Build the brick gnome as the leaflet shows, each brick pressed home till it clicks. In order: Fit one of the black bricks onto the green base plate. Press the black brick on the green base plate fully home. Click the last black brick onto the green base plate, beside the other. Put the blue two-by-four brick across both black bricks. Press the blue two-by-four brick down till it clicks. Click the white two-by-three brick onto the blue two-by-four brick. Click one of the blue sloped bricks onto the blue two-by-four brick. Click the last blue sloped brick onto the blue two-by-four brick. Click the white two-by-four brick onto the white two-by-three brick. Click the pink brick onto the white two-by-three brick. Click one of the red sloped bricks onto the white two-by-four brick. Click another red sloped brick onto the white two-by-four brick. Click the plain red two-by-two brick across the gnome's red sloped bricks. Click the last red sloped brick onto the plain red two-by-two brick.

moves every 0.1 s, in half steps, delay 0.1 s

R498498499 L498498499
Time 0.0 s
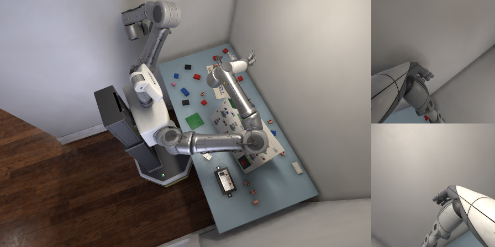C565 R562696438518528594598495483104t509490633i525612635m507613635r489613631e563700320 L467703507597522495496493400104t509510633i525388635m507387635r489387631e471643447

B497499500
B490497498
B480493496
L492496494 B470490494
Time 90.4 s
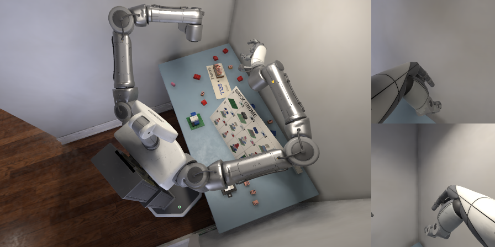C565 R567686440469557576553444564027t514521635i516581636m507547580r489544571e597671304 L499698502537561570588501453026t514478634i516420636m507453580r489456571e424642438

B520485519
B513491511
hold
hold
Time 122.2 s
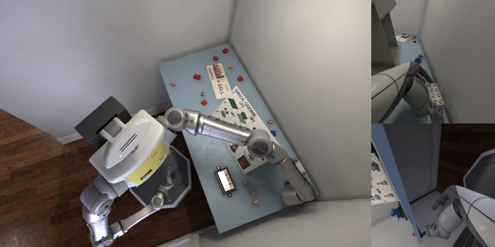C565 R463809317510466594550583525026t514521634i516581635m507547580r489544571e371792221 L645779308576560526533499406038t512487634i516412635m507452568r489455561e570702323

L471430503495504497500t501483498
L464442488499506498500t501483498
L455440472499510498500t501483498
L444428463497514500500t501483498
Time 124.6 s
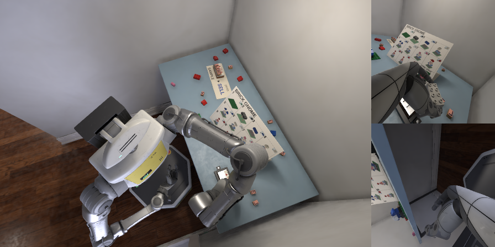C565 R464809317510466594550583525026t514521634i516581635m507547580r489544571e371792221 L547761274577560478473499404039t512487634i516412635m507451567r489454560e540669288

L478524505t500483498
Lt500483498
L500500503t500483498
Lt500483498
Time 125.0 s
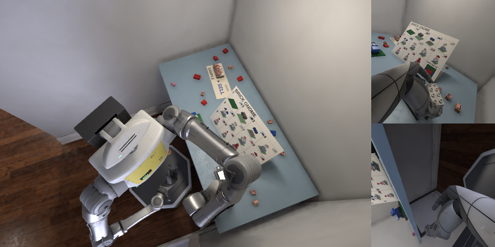C565 R463809316510466594550583525026t514521634i516581635m507547580r489544571e371792221 L543765274577560478474499403039t512487634i516412635m507451567r489454560e539672285

Lt500483498
Lt500483498
L501498504t500483498
Lt500483498
Lt500483498
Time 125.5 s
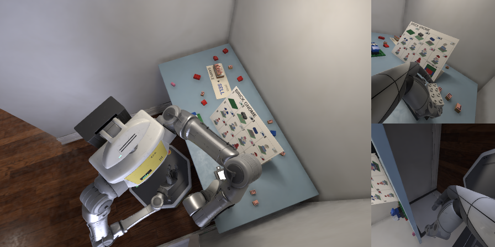C565 R463809316510466594550583525026t514521634i516581635m507547580r489544571e371792221 L544765274577561478474499404039t512487634i516412635m507451567r489454560e539672285

Lt500483498
Lt500483498
Lt500483498
Lt500483498 B498500502
Lt500483498 B490500510
Lt500483498 B479499521
Lt500483498i502517498 B468498532
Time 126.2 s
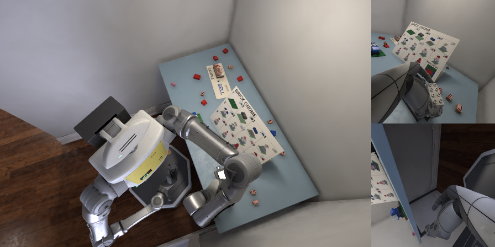C565 R462809318508466594549583526026t514521634i516581635m507547580r489544571e371792222 L543766277577561480476499403039t512487634i516412635m507451567r489454560e537672291

Lt500483498 B458498542
L498498504t499483498 B449497551
Lt499483498 B441496559
Lt500483498 B436495565
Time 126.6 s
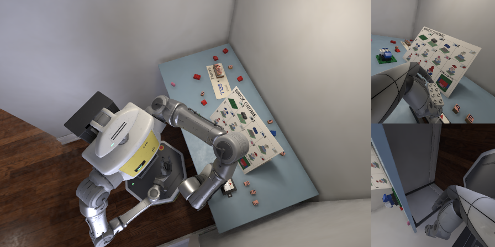C565 R448809335496466594546583532026t514521634i516581635m507547580r489544571e369792228 L533765304579561490488499401039t512487634i517412635m507451567r489454560e525672319

Lt500483498 B432495569
Lt500483498 B429495571
Lt500483498 B428494572
Lt500483498 B430494571
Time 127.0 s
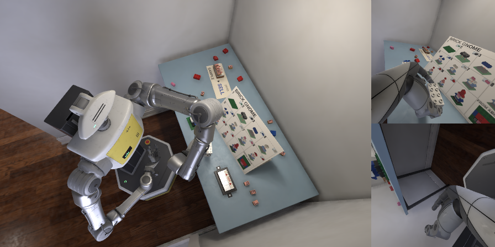C565 R422809356478466591539583540026t514521634i516581635m507547580r489544571e366792236 L512765343579561505507499400039t512487634i517412635m507451567r489454560e500672356

Lt500483498 B434495568
Lt500483498 B439496562
Lt500483498 B445496555
Lt500483498 B453497547
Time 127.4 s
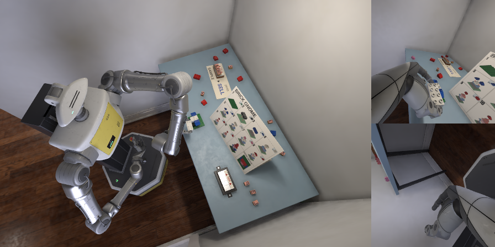C565 R394809371461466586531583546026t514521634i516581635m507547580r489544571e362792242 L485765375577561520526499403039t512487634i517412635m507451567r489454560e472672385

Lt500483498 B463498537
Lt500483498 B474499526
Lt500483498 B485499515
Lt500483498
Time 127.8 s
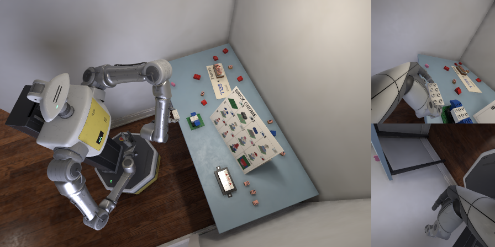C565 R378809376453466582526583549026t514521634i516581635m507547580r489544571e360792245 L468765389575561527535499406039t512487634i517412635m507451567r489454560e458672396

Lt500483498
Lt500483498
Lt500483498
Lt500483498
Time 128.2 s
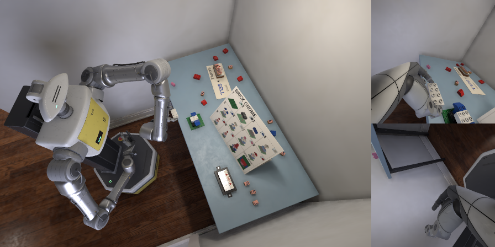C565 R378809376453466581526583549026t514521634i516581635m507547580r489544571e360792245 L468766389574561528536499407039t512487634i517412635m507451567r489454560e458672396

Lt501483498
Lt501483498
Lt501483498
Lt501483498
Lt501483498
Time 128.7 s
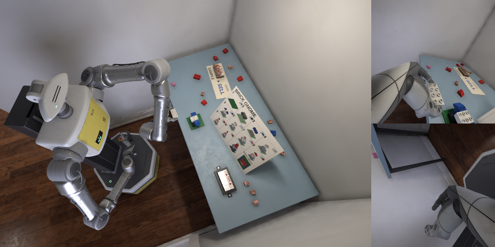C565 R378809376453466581526583549026t514521634i516581635m507547580r489544571e360792244 L468765389575561528536499407039t512487634i517412635m507451567r489454560e458672396

L500498502t501483498
L518500499t501483498
L542500496t501483498
L572502491t501483498
L592502488t501483498
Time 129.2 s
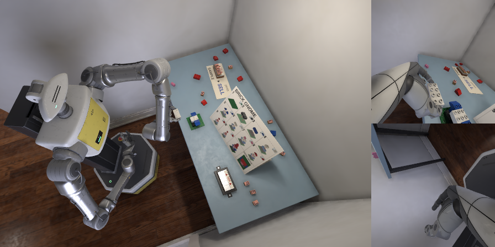C565 R378809376453466581526583549026t514521634i516581635m507547580r489544571e360792244 L476766388574561528536499407039t512487634i517412635m507451567r489454560e458672397

L602506487t501483498
L598510490t501483498
L572520497t501483498
L544528504t501483498
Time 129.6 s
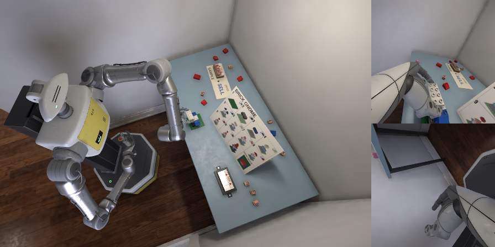C565 R378809376453466581526583549026t514521634i516581635m507547580r489544571e360792244 L495768386574561528536499407039t512487634i517412635m507451567r489454560e459676398

L518524505t501483498
L506510504t501483498
L498502502500502500500t501483498
L498498502t501483498
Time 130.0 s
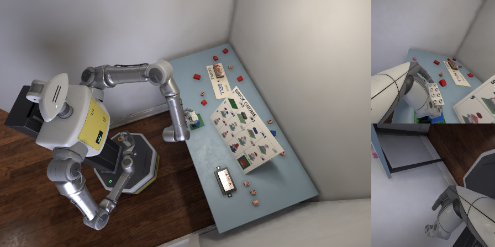C565 R378809376453466581526583549026t514521634i516581635m507547580r489544571e360792244 L498772386574561528536499407039t512487634i517412635m507451567r489454560e460678398

Lt501483498
Lt501483498
L498500502t502480497i501520497
L506502502498500498500t503470494i502529494
L512506503t503470494i502530494
L512508505t503470494
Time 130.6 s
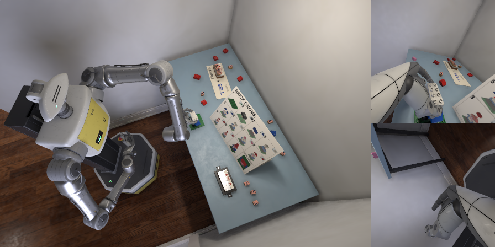C565 R378809376453466581526583549026t514521634i516581635m507547580r489544571e360792244 L499772386575560527535498406038t513486634i517412635m507451567r489454560e461679399

L504508506t502472495i502529495
L500506504t502473495i502527495
L498504504t502475496i503526496
L498504504t502476496i503525496
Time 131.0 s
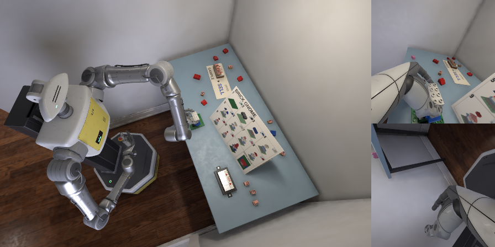C565 R378809376453466581526583549026t514521634i516581635m507547580r489544571e360792244 L500774387575560527535498406038t513486634i515412635m507451567r489454560e461680399

Lt502477496i503524496
Lt502477496
Lt502474495i502527495
L500502502t503464492i503536491
Lt503463491i503537490
